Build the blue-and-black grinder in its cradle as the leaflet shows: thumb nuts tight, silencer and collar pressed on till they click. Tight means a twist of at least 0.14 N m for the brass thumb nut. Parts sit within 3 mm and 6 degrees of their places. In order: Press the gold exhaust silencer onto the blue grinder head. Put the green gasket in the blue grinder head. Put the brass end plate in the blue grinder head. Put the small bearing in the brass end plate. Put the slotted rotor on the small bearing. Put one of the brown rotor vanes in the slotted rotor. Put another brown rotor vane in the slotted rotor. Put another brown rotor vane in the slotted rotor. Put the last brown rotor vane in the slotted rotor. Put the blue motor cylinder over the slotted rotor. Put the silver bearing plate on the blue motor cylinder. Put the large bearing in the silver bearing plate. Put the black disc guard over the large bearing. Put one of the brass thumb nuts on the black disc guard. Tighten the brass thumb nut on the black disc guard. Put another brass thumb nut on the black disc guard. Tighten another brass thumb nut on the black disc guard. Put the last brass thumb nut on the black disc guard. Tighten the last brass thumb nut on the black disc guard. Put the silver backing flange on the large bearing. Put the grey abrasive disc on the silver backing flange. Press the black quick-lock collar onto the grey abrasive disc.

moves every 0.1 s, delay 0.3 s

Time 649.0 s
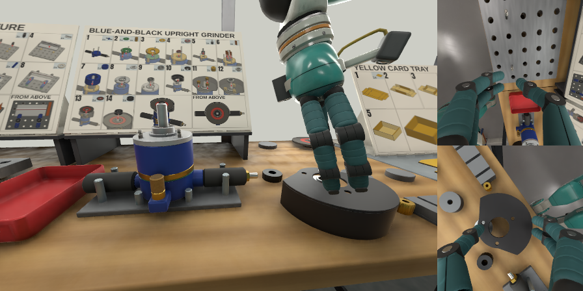C516 R535517295525595480457492410079t500448646i512543647m488544647e590445296 L376486281500600500507500600019t500519645i512482646m488482647e360442210 E494516

R504502492498483513500t500509500
R502503494498489509500t500501500i500496500m500496500
R501502497499494504500t500509499i500490499m500490499
R501500499t500503500i500498500m500498500
R500500500500500501500t500511498i500494499m500494499
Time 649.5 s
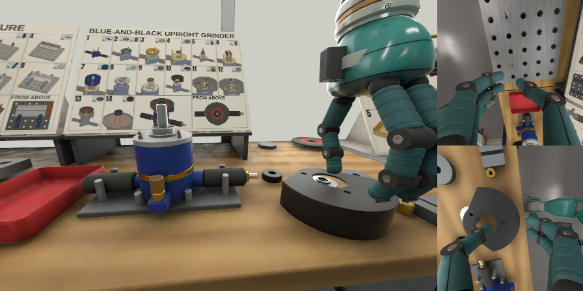C516 R537517289502599487498487401058t500461646i512536647m488536647e606445285 L376486281500600500507500600019t500519645i512482646m488482647e360442210 E494516

Rt500499500i500505500m500505500
hold
Rt500496501
hold
hold
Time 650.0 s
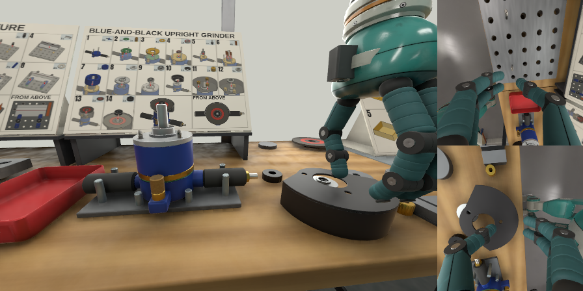C516 R537517288500599486502486401045t500468645i512530646m488530646e609446283 L376486281500600500507500600019t500519645i512482646m488482647e360442210 E494516

R502506502
R503512503
R502514502
R500514501500499500500
R500513500
R500512499500500500500
